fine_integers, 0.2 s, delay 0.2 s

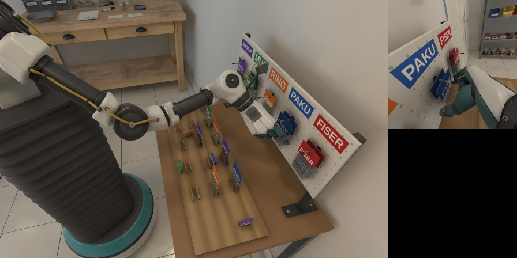R 518 -654 230, 61 -36 -71, -52 -86 -1, 60, tips 16 -5 124, 15 98 126, 6 43 69, -10 41 60, -22 41 54. Base. Camera 0 -809 716, 48 51 -71, 72 -69 -1
51839,-65357,23022,26315,-7349,10926,6019,1564,-460,12432,1539,9838,12559,610,4278,6941,-1007,4124,5995,-2164,4057,5429,0,0,0

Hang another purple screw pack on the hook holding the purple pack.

44682,-60820,22337,26352,-7241,10962,6004,1470,-405,12447,1464,9796,12578,610,4364,7422,-1000,4044,6514,-2132,3983,5784,-6,-13,0
